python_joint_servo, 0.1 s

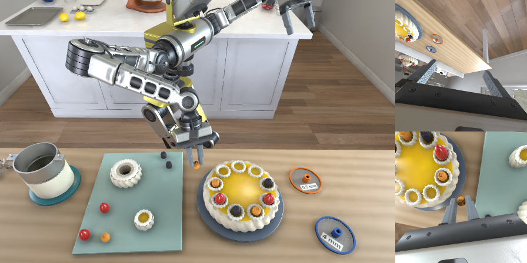R joints 6 116 -16 125 -95 61 74, 366 -435 109, 29 -23 -93, -61 -79 1, 21. L joints 125 38 -81 96 -82 85 -142, 481 105 385, 56 -26 -79, 42 91 0, 110. Torso joints 372. Camera 599 -831 692, -36 62 -70, 86 51 1
right.servo_j([0.106, 2.024, -0.273, 2.182, -1.659, 1.069, 1.290])
right.gripper.move(0.021)
left.servo_j([2.177, 0.663, -1.420, 1.678, -1.431, 1.491, -2.472])
left.gripper.move(0.110)
torso.move(0.372)

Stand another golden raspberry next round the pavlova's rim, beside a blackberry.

right.servo_j([-0.188, 2.013, 0.065, 2.089, -1.627, 1.082, 1.209])
right.gripper.move(0.020)
left.servo_j([2.176, 0.664, -1.419, 1.677, -1.430, 1.491, -2.475])
